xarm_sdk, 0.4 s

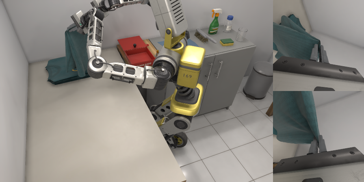R 616 -107 1186, 86 0 -50, 50 0 86, 6. L 608 106 1190, 87 0 -50, 50 0 87, 7. Base. Camera -147 1008 1748, 27 -68 -68, -93 -37 -1
right.set_servo_cartesian([615.7, -107.2, 1185.5, 120.1, -0.1, 90.1])
right.set_gripper_position(45)
left.set_servo_cartesian([607.8, 106.0, 1190.5, 120.0, 0.0, 90.2])
left.set_gripper_position(53)
base.move(0.0, 0.0, 0.0)

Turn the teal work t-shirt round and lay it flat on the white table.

right.set_servo_cartesian([615.7, -107.0, 1186.1, 120.0, -0.2, 90.1])
right.set_gripper_position(34)
left.set_servo_cartesian([607.9, 106.3, 1190.7, 119.9, -0.1, 90.3])
left.set_gripper_position(61)
